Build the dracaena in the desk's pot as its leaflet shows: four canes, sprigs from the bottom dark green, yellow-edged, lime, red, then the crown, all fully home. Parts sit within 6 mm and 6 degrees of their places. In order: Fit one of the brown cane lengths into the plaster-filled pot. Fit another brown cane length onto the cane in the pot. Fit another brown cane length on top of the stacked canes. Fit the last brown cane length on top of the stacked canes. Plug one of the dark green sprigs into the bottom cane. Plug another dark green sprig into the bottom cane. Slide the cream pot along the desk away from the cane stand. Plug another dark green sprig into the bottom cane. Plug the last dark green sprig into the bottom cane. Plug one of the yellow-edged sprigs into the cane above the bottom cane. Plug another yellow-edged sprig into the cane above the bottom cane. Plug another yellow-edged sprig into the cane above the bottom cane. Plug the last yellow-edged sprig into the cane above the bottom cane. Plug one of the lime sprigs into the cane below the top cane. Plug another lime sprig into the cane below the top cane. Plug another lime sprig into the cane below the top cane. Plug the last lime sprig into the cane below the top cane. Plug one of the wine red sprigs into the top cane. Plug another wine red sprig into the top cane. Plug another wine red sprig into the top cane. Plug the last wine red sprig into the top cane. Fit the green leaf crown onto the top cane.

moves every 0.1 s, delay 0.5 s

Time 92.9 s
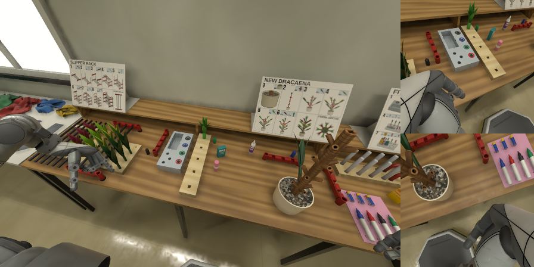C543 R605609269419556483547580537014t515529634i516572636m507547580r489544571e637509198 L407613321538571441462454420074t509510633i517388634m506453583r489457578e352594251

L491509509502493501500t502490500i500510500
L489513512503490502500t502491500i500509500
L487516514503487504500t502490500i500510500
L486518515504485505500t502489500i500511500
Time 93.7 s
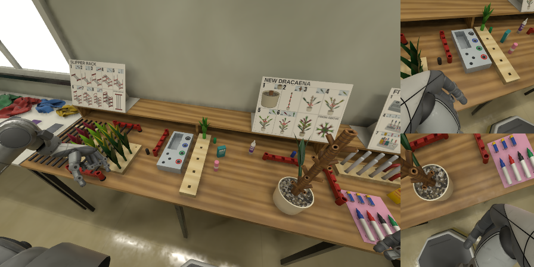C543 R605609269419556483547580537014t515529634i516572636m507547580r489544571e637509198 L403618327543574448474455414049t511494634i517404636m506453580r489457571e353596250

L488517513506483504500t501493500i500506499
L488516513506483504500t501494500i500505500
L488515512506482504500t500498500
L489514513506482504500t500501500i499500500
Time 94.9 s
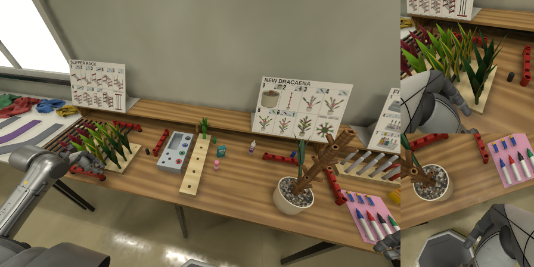C543 R605609269419556483547580537014t515529634i516572636m507547580r489544571e637509198 L388640348549587502547476415012t515470634i517429635m507453580r490457571e366615240

L504509512506484505500i499500500
L504509511505486505500
L504509509505488504500
L504508507504491503500
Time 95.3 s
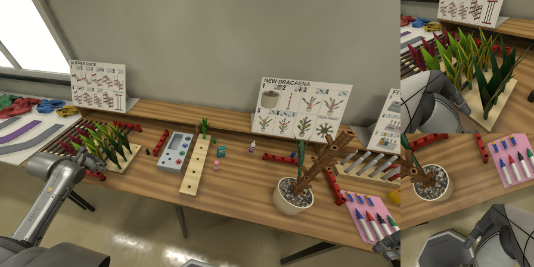C543 R605610269419556483547580537014t515529634i516572636m507547580r489544571e637509198 L386645354542588522568486428014t515471634i517428635m507453580r489457572e376625240

L503506505502494502500
L501503503502497501500
L500501501501498501500
hold
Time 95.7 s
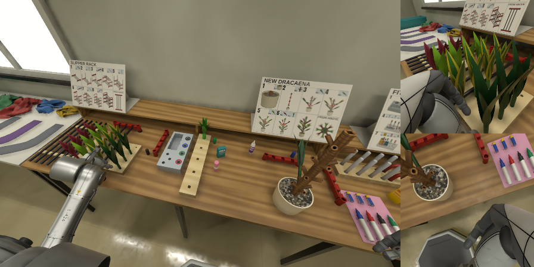C543 R605610269419556483547580537014t515529634i516572636m507547580r489544571e637509198 L387649360530588537583496444014t515471634i516428635m507453580r489457572e389635243

L499500499500500500500
hold
hold
hold
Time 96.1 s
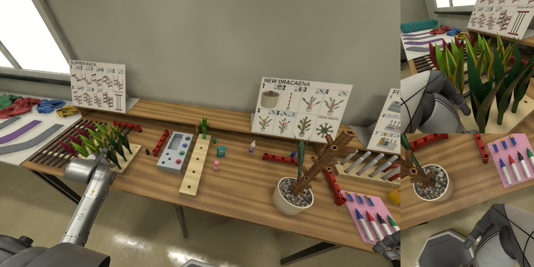C543 R605610269419556483547580537014t515529634i516572636m507547580r489544571e637509198 L387651362524587542587500450014t515471634i516428635m507453580r489457572e396639245

hold
L498500500
hold
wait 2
L501504502t500498500i500502500
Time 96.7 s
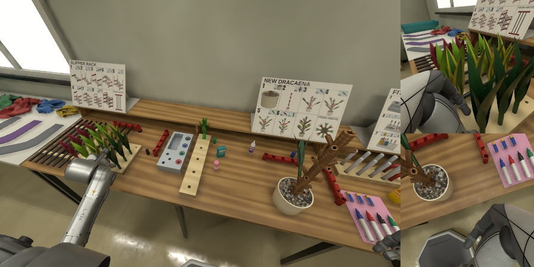C543 R605610269419556483547580537014t515529634i516572636m507547580r489544571e637509198 L387651362524588542587500451014t515471634i516428635m507453580r489457572e397639245

L502509504r500500499
L503512506t501487497i502512497m500500497r500500498
L504513507t500499500i500501500m500499500r500500499e504502503
L504513507t500498500i500503500m500500501
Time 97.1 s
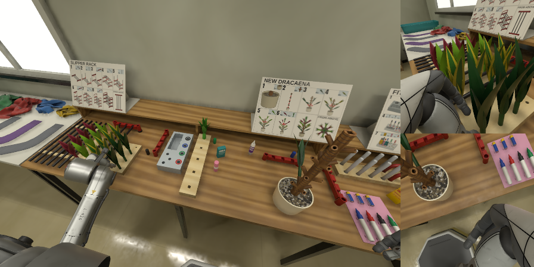C543 R605610269419555483547580537014t515529634i516572636m507547580r489544571e637509198 L387651362524588542587500451014t515471634i516428635m507453580r489457572e397639245

L503513506t500490497i501510497m500500498r500500498
L503512505t499503501i499498501m500500501r500500501
L502510504t500495499i501504499m500500499r500500499
L501506502t499508502i499492502m500500502r500500502
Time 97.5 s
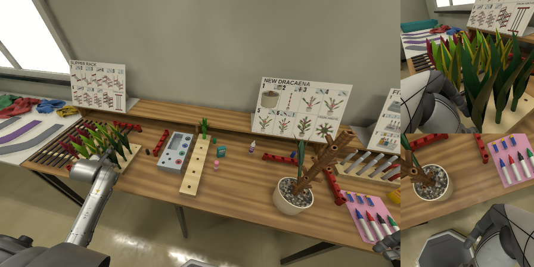C543 R605610269419556483547580537014t515529634i516572636m507547580r489544571e637509198 L388655364524588542587500451004t516464633i517435634m507453579r489456570e398640246

L500502500t499504501i499495501
Lt499505501
hold
Lt500499500i500501500
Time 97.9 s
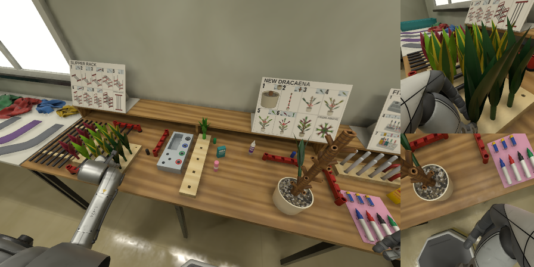C543 R605610269419556483547580537014t515529634i516572636m507547580r489544571e637509198 L390661367524588542587500451002t516463633i517436634m507453579r489457570e400641248

Lt501495500i501505500
Lt501496500
Lt500496500i500505500
Lt500497500i500505500
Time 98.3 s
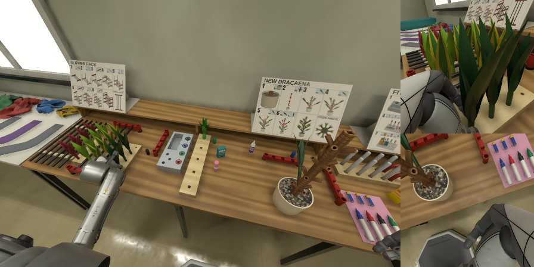C543 R605610269419555483547580537014t515529634i516572636m507547580r489544571e637509198 L390662368524588542587500451009t516468634i516431635m507453580r489457571e401641248

Lt500497500i500505500
Lt500499500i500502499
Lt500495499i501506498m500500498r500500499
Lt501491497i502509496m500500496r500500497
Lt501489496i502511496
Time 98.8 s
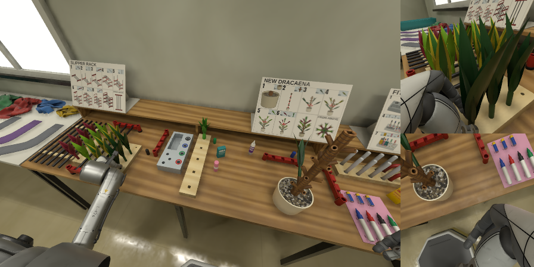C543 R605610269419555483547580537014t515529634i516572636m507547580r489544571e637509198 L390662368524588542587500451002t516463634i517436636m507453580r489457571e401641248

L500499499t501488496i502511496m500500497r500500497
L500494499t501489497m500500497r500500497
L499489499t501489497m500500497r500500497
L499486500t501490497m500500497r500500497
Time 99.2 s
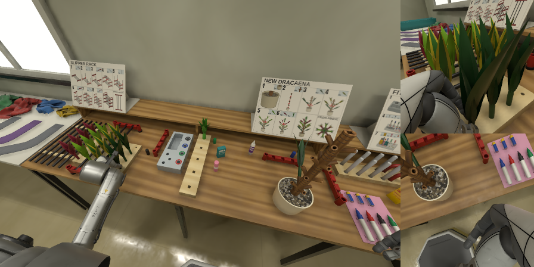C543 R605610269419555483547580537014t515529634i516572636m507547580r489544571e637509198 L390662368524588542587500451001t516463634i517438635m507453579r489456571e401641248

L499486500t501490497m500500497r500499497
L500486498501502498500
L502485495501504497500t501490497m500500497r500499497
L502483491501506495500e485493491
